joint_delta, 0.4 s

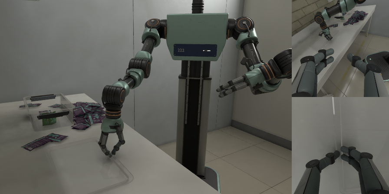R joints 49 2 36 -2 -81 43, 660 -277 26, 6 -6 -100, 71 -70 9, 1, tips 0 -10 143, 12 9 145, -12 9 145. L joints 30 16 90 79 -106 7, 538 133 269, -2 -86 -51, -94 19 -28, 32, tips 0 25 145, 12 -24 146, -12 -24 147. Torso joints 710. Camera 1432 64 477, -94 -24 -26, -25 97 0

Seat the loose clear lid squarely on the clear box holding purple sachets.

R486501572502442498499t500517491i500485493m500486494 L499501501500500500499t500500500i500499500m500500499
